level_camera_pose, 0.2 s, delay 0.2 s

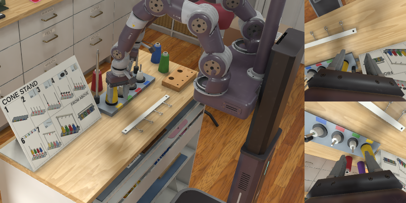R -21 1038 1673, -17 99 -1, 4 -1 -100, 57. L -48 1053 1469, -1 100 1, -87 -1 -49, 60. Base. Camera 1188, 5 59 81, 100 -9 0
R495760668483599499504499400057 L488763617499600501413499451060 B500500500

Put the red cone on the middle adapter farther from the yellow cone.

R513761688489599500501500400065 L490760640494600507417499445062
